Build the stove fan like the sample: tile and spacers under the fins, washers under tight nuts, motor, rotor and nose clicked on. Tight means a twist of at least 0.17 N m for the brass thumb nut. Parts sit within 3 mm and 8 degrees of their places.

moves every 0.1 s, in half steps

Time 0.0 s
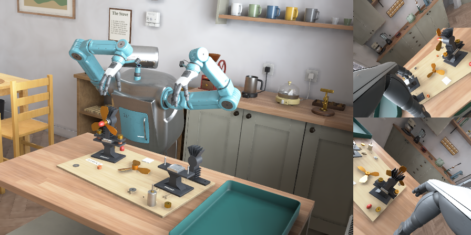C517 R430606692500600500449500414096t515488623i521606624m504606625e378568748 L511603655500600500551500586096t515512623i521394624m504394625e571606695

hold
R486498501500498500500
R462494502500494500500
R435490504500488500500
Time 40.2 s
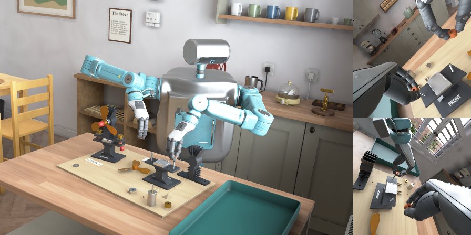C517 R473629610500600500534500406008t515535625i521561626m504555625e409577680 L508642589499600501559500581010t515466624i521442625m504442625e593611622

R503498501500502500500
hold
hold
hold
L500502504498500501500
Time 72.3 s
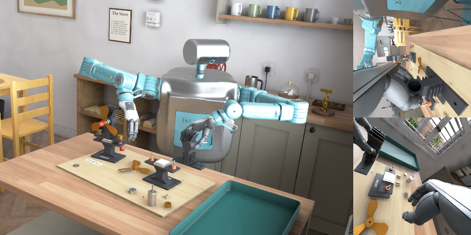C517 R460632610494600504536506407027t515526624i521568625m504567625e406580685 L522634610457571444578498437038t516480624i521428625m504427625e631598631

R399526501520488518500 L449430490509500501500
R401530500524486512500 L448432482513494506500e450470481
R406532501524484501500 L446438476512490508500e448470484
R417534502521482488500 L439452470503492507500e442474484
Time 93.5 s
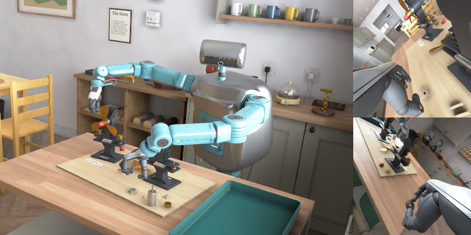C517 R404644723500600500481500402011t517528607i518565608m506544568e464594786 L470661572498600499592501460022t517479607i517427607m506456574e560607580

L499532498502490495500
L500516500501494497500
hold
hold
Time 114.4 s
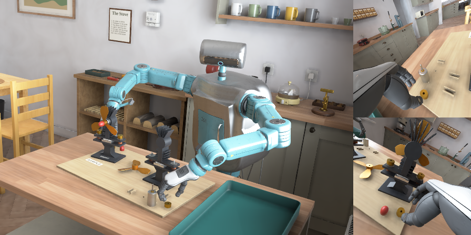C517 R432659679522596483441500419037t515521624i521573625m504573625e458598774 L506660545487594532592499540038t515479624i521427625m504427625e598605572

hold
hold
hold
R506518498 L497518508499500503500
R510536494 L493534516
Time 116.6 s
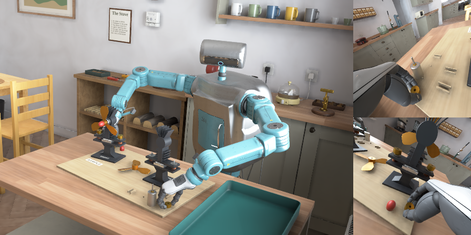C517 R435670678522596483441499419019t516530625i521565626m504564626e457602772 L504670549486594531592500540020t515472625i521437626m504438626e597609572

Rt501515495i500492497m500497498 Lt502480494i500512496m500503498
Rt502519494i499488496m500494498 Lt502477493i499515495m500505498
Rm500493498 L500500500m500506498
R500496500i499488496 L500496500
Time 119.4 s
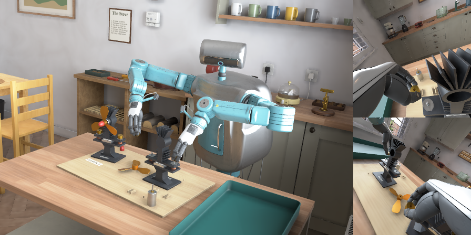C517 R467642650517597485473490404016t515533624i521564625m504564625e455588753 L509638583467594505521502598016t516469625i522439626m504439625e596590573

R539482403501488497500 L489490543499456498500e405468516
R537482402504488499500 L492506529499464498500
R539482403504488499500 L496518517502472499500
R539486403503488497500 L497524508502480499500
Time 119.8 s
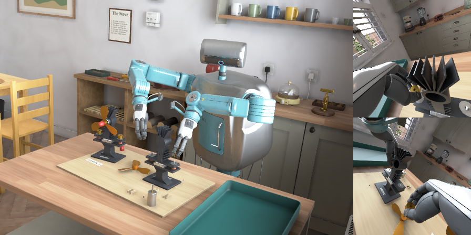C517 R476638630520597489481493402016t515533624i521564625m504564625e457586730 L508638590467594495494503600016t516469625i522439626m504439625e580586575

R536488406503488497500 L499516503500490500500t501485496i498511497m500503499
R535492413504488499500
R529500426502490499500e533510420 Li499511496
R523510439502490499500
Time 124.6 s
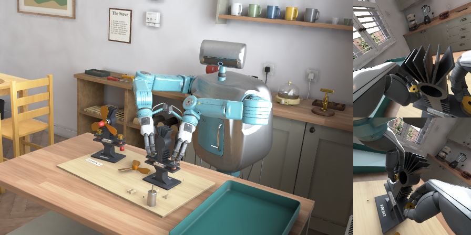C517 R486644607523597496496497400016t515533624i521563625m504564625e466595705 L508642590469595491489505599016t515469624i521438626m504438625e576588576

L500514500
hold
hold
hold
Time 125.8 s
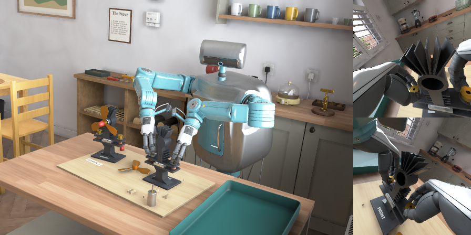C517 R486644607522597492481497402016t515532624i521563625m504564625e466591706 L508644590468595496503505600017t515470625i522438626m504438625e581590574

R493502498502484478500t500499500i500501500m500501500 L501500497505484502500t500501500i500499500m500498500e491494504
R488502496504470460500t500503499m501499500 L503500497510472505500t500497500i499502499m500502500
R488504498500476468500t501511497i500495499m501497499 L501502497510478503500t501492498i499506498
R496502500499490486500t501519494i499490497m500494498 Lt502485496i499510497m500504499
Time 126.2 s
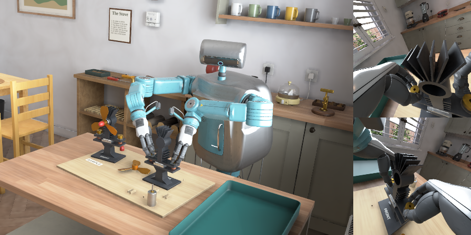C517 R485644607542591499495501400018t516531624i521565625m504565625e467602703 L508644590466594497490500600019t514471625i521437626m504438625e580589575

Rt500520493i499488496m500494498 L502500499t503478493i499513496m500505498
R500500500500504500500 L501500497500504500500t503479493
R498500501501526502500t500518494e489464517 L501500497500524500500t502481494
R499500503501548502500 L500500496500546500500t502482494i500512496m500503498
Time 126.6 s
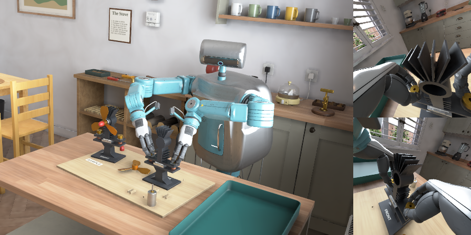C517 R485644607542591496489500401016t516533624i521564625m504565625e466600705 L508644590466594499496499600017t515470625i521438626m504439625e582590574

R500500504500558500500m500493498 L500500496500558500500t502483495i500511497
R500500504500560500500 L500500496498562501500
R500500504500560500500e517428500 L500500496498562501500e578510495
R500502506502560499500e516458492 L500500496500562500500
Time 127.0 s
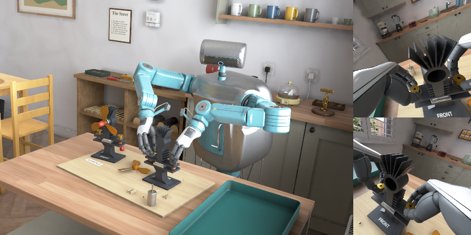C517 R485644606536591479449500414016t515533624i521564625m504565625e466584708 L508644590469594513537500593017t515470625i522437626m504439624e597592572

R500502506502560499500e507496491 L499500496500560500500
R500500504500562500500e503520486 L499500496500560500500t500485495m500502500
R501500504498568501500 L501500497500566500500
R501500504501574502500 L501500497500574500500t500486496i499510497
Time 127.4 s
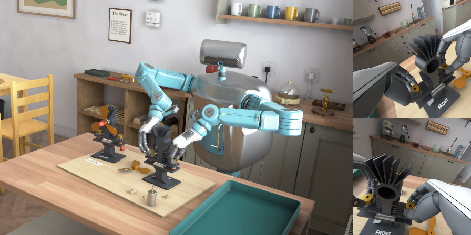C517 R485644607524591465417501444016t516533624i521564625m504565625e468585704 L508644590478594525573499568016t515469624i522437626m504438625e607595573

R501500504501576502500t500517494i500490497e541508445 L499502496501578502500t500488497i499510497e515502500
R501500502501558502500t500508498i500495499m500497499e530522456 L499500496501558502500t500494499i499505499m500501500
R499500503500528500500t500501500i500501500m500501500e511526479 L499500498501528502500t500501500i500501500m500500499
R496500501500490500500t500499500e483528511 L502500499500488500500t500501500i500499500m500499500
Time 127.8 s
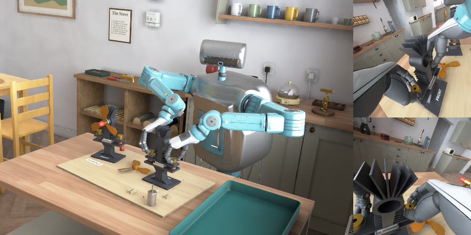C517 R485644607509591459402500480018t515532624i521564625m504565625e474588696 L508644590488594533594500534018t515469625i522435627m504438625e609595573

R494500502500452500500t500499500i499502500m500502500 L504502500499452498500t500502500m500498500
R494502500500430500500t500499499i500502500m500503500 L503502503499432498500t500502499i500499499m500497500
R496500500500422500500t499498499i500503500m500504500 L501498504500424500500t500503500i500498500m500496500
R497500497500422500500m500502500 L501496502501424502500t500505500i499495499m500495500
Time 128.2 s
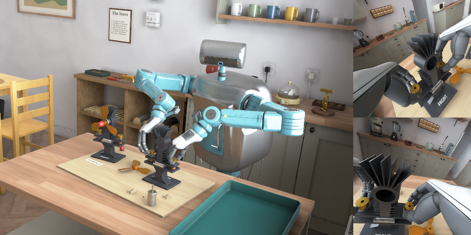C517 R485644607524591466418501442023t516529624i521567625m504568625e466592705 L508645590477594525572499570023t515472624i522433626m503435625e607594573

R497500497499424498500t500498500i500501500e479514530 L501498502499426503500i499496499
R499500496499426498500t500497500 L499500503500428500500t500502500i499499499
R496496495497428499500 L500500504500428500500
R497498493498430501500 L501500504500428500500i500501500m501500500
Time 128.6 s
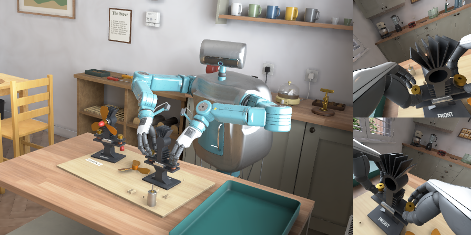C517 R485644607539591484459501409027t515526624i521568625m503569625e463597709 L508644590467594510527500596030t515475624i521430625m503431625e594591573

R498500494498430501500i500501500 L501502504499428498500e408480512
R503500497498442501500t500503500i500497500m501495500 L499502503499444498500t500495500i500504500m500504500
R502500499 L498500501500472500500i500504500
R502498499500492500500t500503501m500495500 Lt500498500i500505500m500504500
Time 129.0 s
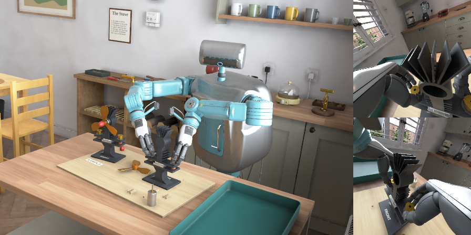C517 R484644607542591498495500400023t515528624i521566625m504565625e466605703 L508644590466594496490500599024t515473625i521433625m504434625e580589575

Rt500503501i500497501m500498500 Lt500501500i500505500m500504500
R501502502500514500500t500503500i500497500m500500499 L501502497499516498500t500498499i500499500m500499500
R500502504501542502500t500501500i500498500m500499500 L501500497499542498500t500492498i500501499m500500499
R500500506501564502500t500507498i500497499m500496499 L501500497500564500500t501487497i500505498m500501499
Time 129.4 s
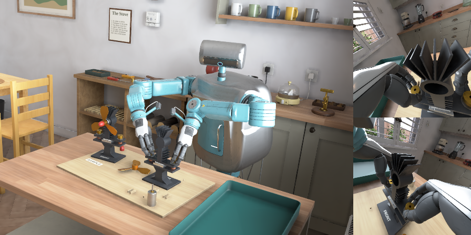C517 R485644607541591493482501402020t515530625i521564626m504565625e464603706 L508644590466594501502500600022t516473624i521436625m504435625e584589574

R502500506500570500500t501514496i499492497m500493498e487462527 L500500496501572502500t501483496i500509498m500504499e593514489
R504502505500574500500t502519493i499487495m500493497e495496510 L500500494500574500500t501483495i499509497m500504499
R503502503500578500500t502518494e504528494 L500498496500578500500t501482495i499510497m500504499
R503500501497580499500i499487496m501493498e514538475 L500500496502580499500i499511496
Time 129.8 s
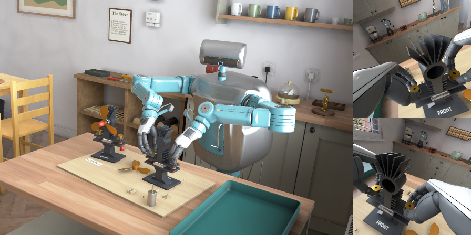C517 R485645607532591474436501423016t515532624i521564625m504563625e463601709 L508644590472594518552499585017t516469624i521437625m504437624e602592573

R503498501497580499500 L500500496503580501500t500483494i499512496m501505498
R503498501500578500500 L499500496501580502500i499513496
R503498501500578500500t502516495i500489497m500495498 L499500496501578502500t500485495i499512496
R501498502500556500500t501508498i500495499m500498499 L499498498501554502500t500493498i500505498m500502499
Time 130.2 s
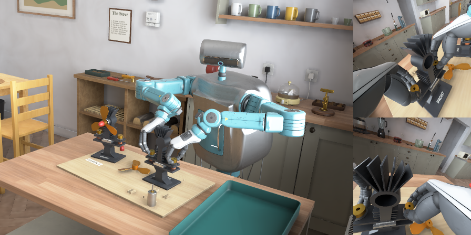C517 R485644607513591460405500469016t515531624i521563625m504562625e470603699 L508644590486594531590499544017t516468624i521436625m504437624e609595573

R500498500500526500500t500501500i500501500m500501500 L499498498501524502500t500501500i501500500m499500500e500492500
Rt500499500i499501500m500501500 Lt500501500i500499500m499499500
R498500501t500499500i500502500m500502500 Lt500502500i500499500m500498500
Rt500499500i500503500m500503500 Lt500502500i500498500m500498500
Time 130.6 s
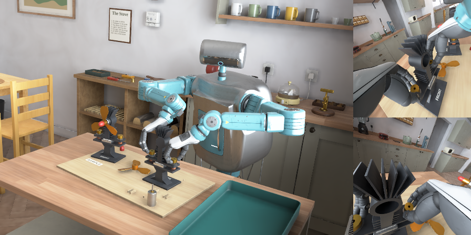C517 R485644607508591459402500481021t514528625i521565625m504564625e472603697 L508644589489594533594499534021t517470624i521434625m503435624e609594573

Rt501498499i500504500m500504500 Lt500503500i500497500m500497500
Ri500502500 Lm500498500
Lt499503500i500499500
Ri500499500 Lm500499500
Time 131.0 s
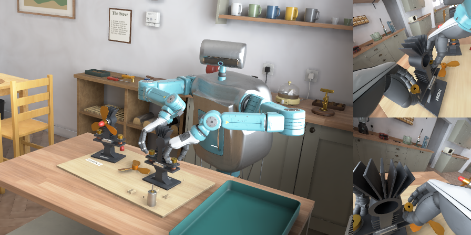C517 R485644607509591459402500481026t515526624i521568625m504567625e472603697 L508644589489594533594499534027t516474624i521431625m504433624e609594573

R500500500500490500500t500499501i500500499m500501500 L501500502500492500500t499502500m500499501
R499500498500462500500i500501500e475496529 L503502501500464500500
R497500499500438500500t500499500m500501500 L503502503499438498500
R496500500500426500500t500499500 L501498504500426500500
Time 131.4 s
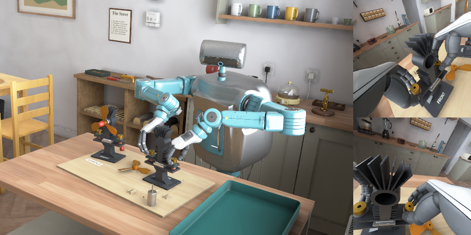C517 R485644607520591464412500452028t515525624i521569625m504568625e467603702 L508645590481594528580499560029t516475624i521431625m504431625e609594573

R497500497500420500500e470498548 L500496504499422503500
R496500495502418499500 L501498502499418503500
R496498495499418498500 L500498504500418500500
R496500495499420498500 L500502504502420499500
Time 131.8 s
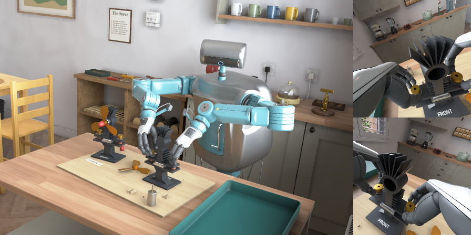C517 R485645607537591482453501412029t515525624i521569625m504569625e463604709 L508644590468594512534500594029t516475624i521431625m504432625e599591573

R495498493497422499500 L500502504500422500500
R500498494498424501500t500502500i500499500m500498500 L500502504500424500500t499499500m501502500
R501500497498446501500t500505500i500495500m500495500 L499500503500446500500t499496500i500504500m501505500
R502500499t500505500m500495500 Lm500505500
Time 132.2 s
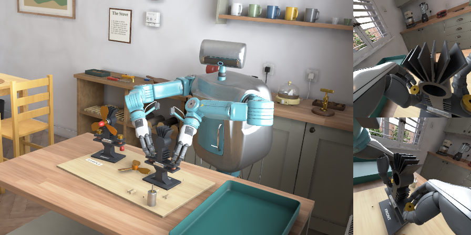C517 R485644606542591498495500400023t515528624i521566625m504565625e467609703 L508644590465594497490500600024t515473624i521433625m504435625e581588575

Rt500505500i500495500m500495500 Lt500496500i500504500m500505500
R503500501500502500500t500501500i500499500m500499500 L503500501499502498500t500501500i500504500
R501502502500524500500t501508498i500495499m500498499 L500502500499524498500t500499500i499500500m500501500
R501502504503554501500t502515495i500491497m500495497 L499502498500554500500t501493498i500503499m500502499
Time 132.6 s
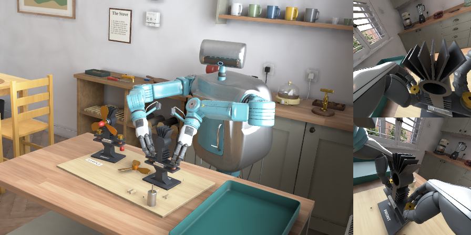C517 R485644606542591494484501401018t515530624i521563625m504564625e466609704 L508644590466594500501500600021t515472624i521436625m504438626e582589574

R502500506501570502500t502518494i499489496m500494497 L500500496500572500500t501491498i500504499e593516485
R502500506500578500500t501514495i499491497e485488523 L500500496500578500500t501492498i500505499m500503499
R502500506499584498500t502515495i499490497m501493498 L499498496500584500500t500491497i499506498
R504498505499590498500 L499498498502590499500t500488496i499508497m500504498e587514502
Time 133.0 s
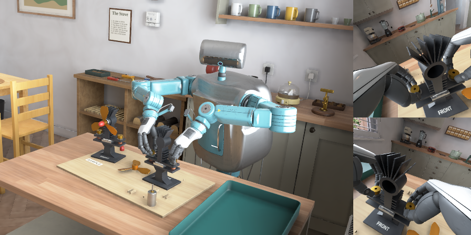C517 R485645607531591473434501425016t515532624i521562625m504564625e463606709 L508644590473594519556500583018t516469624i521436625m504438625e601592573

R503498503498588501500 L499500496502586499500t500486496i499509497
R503498501498582501500 L497500497501580502500t500485496i500511497m500505498
R503498501500578500500 L497500497501576502500
R503498501500558500500t501507498i500496499m500497499 L497498497501558502500t500493498i500505498m500502499
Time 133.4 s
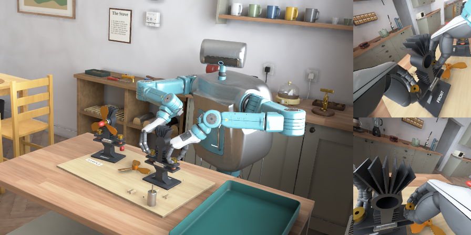C517 R485644607511591460404500473016t515531624i521562625m505563625e470604699 L508644590487594531592499540017t516469624i521436625m504439625e609594573

R500498500500528500500t500501500i500501500m500501500 L497498499501528502500t500501500i499500500m501500500
R498498501500488500500t500499500i500501500m500501500 L500498500500488500500t500501500i499499500m500499500
R496500500500452500500t500499500i500502500m500502500 L503500503499452498500t500502500i500498500m500498500
R496500500500430500500t500499500i500502500m500502500 L503500503500430500500t500502500i500498500m500497500
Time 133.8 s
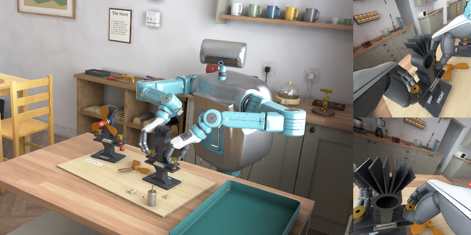C517 R485644607517591462409500459021t515528624i521564625m504565625e469605700 L508644590483594529585499553021t515471624i521434625m504437625e609594573

R495500498499422498500t500498500i500504500m500504500e461506554 L503500503500422500500t500502500i500498500
R495502498501418497500i500503500m500503500e470494544 L501500502501420502500m500498500e455484496
R495502498502416499500t500498499 L501500502501418502500t500501500m500496500
R497498497499418498500t500499500i500501500 L501498504500418500500t500502500
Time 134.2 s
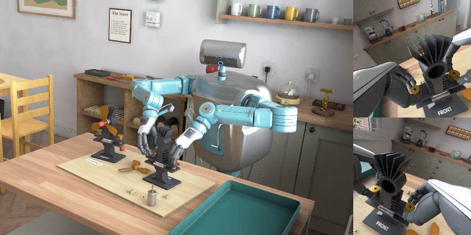C517 R485645607535591479446501416026t515527624i521567625m504569625e463605709 L508644590469594515542500591026t515473624i521432625m504433625e601592573

R498498494497420499500t500499500i500501500 L500500504500420500500i500499500
R495500493497422499500t500499501i500501500 L500502504500422500500e396474515
R498500494497432499500t500503500i500497500m500496500 L500502504499432498500t500497500i500503500m500504500
R501498497497460499500t500504500i500496500m500495500 L501500502499460498500i500504500
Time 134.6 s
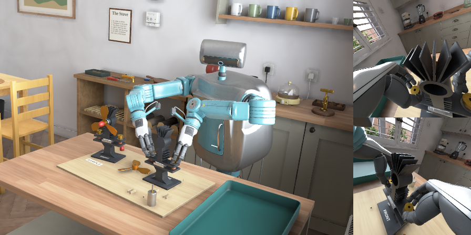C517 R485644606543590498493501400024t515527624i521566625m504567625e467609704 L508644590466594497493500600025t515473624i521433625m504434625e582587575

Rt500505500i500496500m500495500 Li500504500m500504500
R502500499501498502500t500499500i500496500m500496500 Lt500502500i500504500m500504500
R500500500501508502500t500503499i500499499m500500499 L500500500502510499500t500498500i500501500m501500500
R501500502501538502500t501511497i500495498m500498498 L499500498502538499500t500492498i500504498m500501499
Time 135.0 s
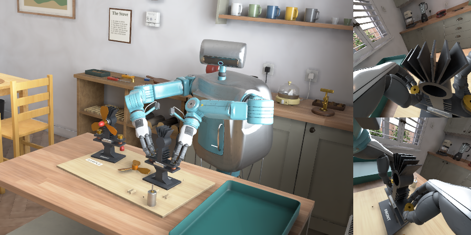C517 R485644606542591497491501400020t515528624i521563625m504563625e467610703 L508644590466594499496500600021t515472624i521437625m504437625e580587575

R502502506501564502500t502519494i499491497m500496498 L500500496500564500500t500490498
R505500507500576500500t502519494i499491497 L500500496498576501500i500504499
R504500505500578500500t503517495i499489497m500495499 L500500496500578500500t500491498i500506499m500502500e596520492
R503500503499580498500m500494498 L500498496500580500500t500489497i500507498m500503499e590510499
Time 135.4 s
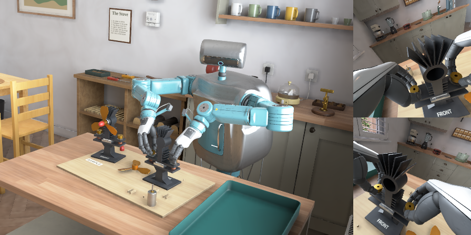C517 R485644607533591476441501419016t513531623i521563625m504562625e463604709 L508644590471594516547499588018t516470624i521437625m504437625e598591573

R503500503497582499500 L500500496500582500500t500487496i500508497
R504500500500582500500t504516495 L499500496501582502500t500486495i499509496m501504498
R504500500500580500500 L499500496501578502500t500486495i499510496m501505498
R504500500500576500500t503514496i500490497m500496498 L498498494501576502500t500488496i499509497m500504498
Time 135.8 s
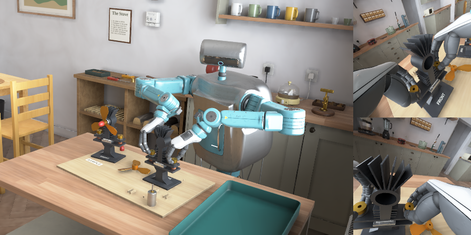C517 R485644607515591461407500464016t514531623i521563625m504562624e468601702 L508645590484594530587499549017t516469623i521437624m504437624e609594573

R503500501500554500500t501506499i500496499m500498500 L499498496501552502500t500495499i500504500m500502500
R500500500502522499500t500499500i500501500m500501500 Lt500501500i501500500m499500500
R497500499502480499500 L501498502500480500500t500501500i501499500m500499500
R496500500500446500500t500499500i500502500m500502500 L503500501502446499500t500502500i500498500m500498500
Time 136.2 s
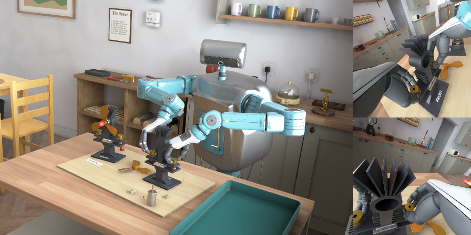C517 R485644606513591461405500468020t514529624i521564625m504563624e471602698 L508644590485594531590500544020t516470623i522436625m504435625e609594573

R496500500500428500500t500499500i500503500m500503500e457504555 L503500503500428500500t500502500i500498500m500498500
R495500498500422500500t500498500i500503500m500503500e464498551 L503500503500422500500
R497500497501420497500 L501498502500420500500m500499500
R497500497501420497500m500502500e485504527 L501498502501420502500e431474499
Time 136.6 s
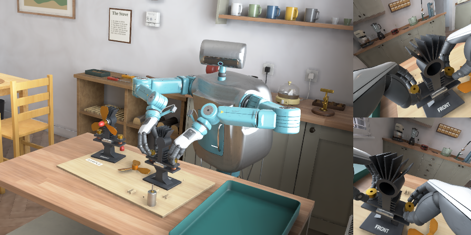C517 R485645607532591475436501423025t513527624i521567625m504566625e464602708 L508644590471594518553500585024t516472623i522434625m504433625e604593573

R496500495499422498500t501499500m500502500 L500500504501420502500m500499500
R495498493497422499500t501498500i500501500 L499500503500422500500t500502500i500499500m500499500
R496500495498422501500m500502500 L500502504499422498500m500499500
R499500496498434501500t501504500i500496500m500497500 L500500504499434498500t499498501i500503501m500504501e410480518
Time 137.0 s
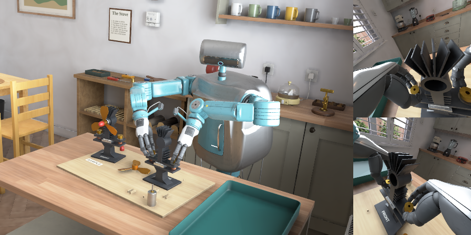C517 R485644606541591495485501401028t514525624i521568625m504568625e465607706 L508644590466594500500500600026t516474624i522433625m504432625e586588574

R502498499497462499500t501504500 L499502503500464500500t499498501
Ri500495500m500496501 L500500500502488499500t499497501i500504500m500505500
R502500499t500503501i499500500m500496501 Lt500496500i500504499m500504499
R500502500501512502500 L500500500500512500500t500494499i499505499
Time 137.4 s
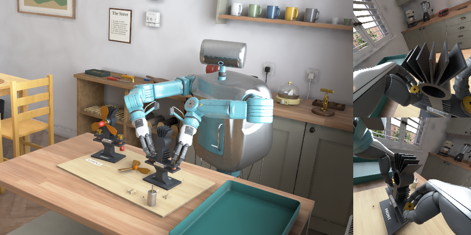C517 R485644606542591498495500400020t515529625i521565625m504564626e467609703 L508644590466594497491500600019t515471625i522436625m504437625e580586575

R499502503503540501500t500501499i500497499m500499499 L500500500500540500500t501488496i499509497m501504498
R500502506503562501500t501509497i500492498m500498498 L501500497500564500500t502481493i499513495m501506497
R505500507500572500500t502516495i500488497m501495498e479480530 L500500496500574500500
R505500507500580500500t502518494i499487496m501495498e492494512 L499500496500580500500i499514496m500506498e597520494
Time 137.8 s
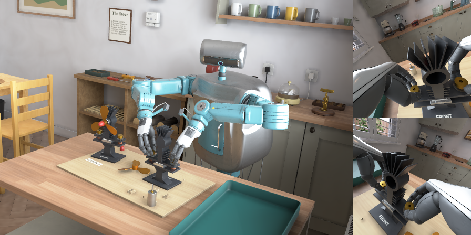C517 R485645607537591482453501412017t514532624i522564625m504563625e463605709 L508644590468594512535500594017t516469624i521437625m504438624e594590573

R504500505500586500500i499486496m500494498 L499500496500584500500
R503498503498588501500t503516495e508492488 L499500498500586500500i499513496e572512504
R503498501498584501500i499485495 L499500498500582500500
R503498501500578500500 L497500499500578500500
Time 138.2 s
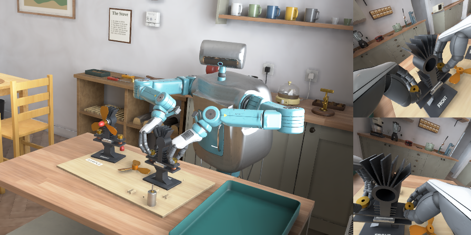C517 R485645607519591463411500454016t514531624i522563625m504562625e466604704 L508644590481594528581499558016t516469624i521437625m503438625e608592573

R503498501500572500500t503514496i499489497m501496499 L497500497501572502500t500486496i499511497m501505499
R502498499498548501500t501506499i500496499m500499500e532492462 L499500498501546502500t500495499i500504499m500502500
R500498500500516500500t500500499i500501500m500501500 L499500498500516500500t500500499i500499500m500499500
R497500499500476500500t500499500i500502500m500501500 L503500501499478498500t500501500i500499500
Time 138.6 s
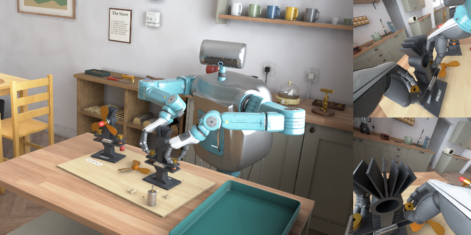C517 R485644607509591459403500477019t513530624i522565626m504563625e472603697 L508644589488594532593500536019t516471624i522436626m503438625e609593573

R496500500500446500500t501499500i500502500m500502500 L503502503499446498500t500501500i500498500m500498500
R496500500500430500500t501499500i500502500m500503500e474506532 L503500503500428500500t500502500i500498500m500497500e493506498
R495500498502422499500t500497500i500504500m500504500e466498550 L501500504500424500500t500503500i500497500m500496500
R495502498501418497500i500503500e472496543 L501500502501420502500t500502500
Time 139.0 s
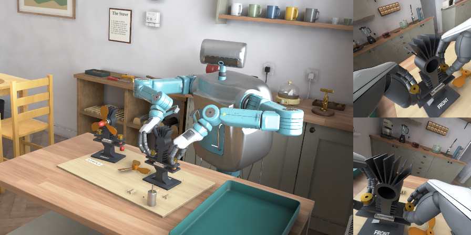C517 R485645607527591470426500433025t514527624i522568626m504567625e465603706 L508645590475594522564499577025t516473624i522433626m503434625e607594573

R495502498499418498500 L499500503501418502500i500497500m500497500
R496498495499418498500m500501500 L499496503500418500500t500501501e413470502
R498498494499420498500t501499500i499500500m500501500 L501500504500420500500
R497498493497422499500 L501500504500422500500
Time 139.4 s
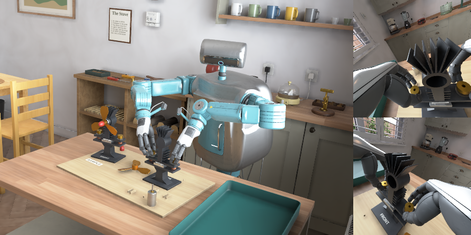C517 R485644606541591490474501403028t515525624i521569626m504568625e464606708 L508644590465594504512500599029t516475625i522431626m503431625e591590573

R499502496497436499500t501505500i500494499m501495500 L501502504499436498500t500495500i499507500m501505500
R502500499497464499500t500504500 L499500503499466498500t500493500
Rt500504500i500494500m500495500 Li500507500m500505500
Rt500504500i500501500m500497500 Lt500498499i500503499m500500499
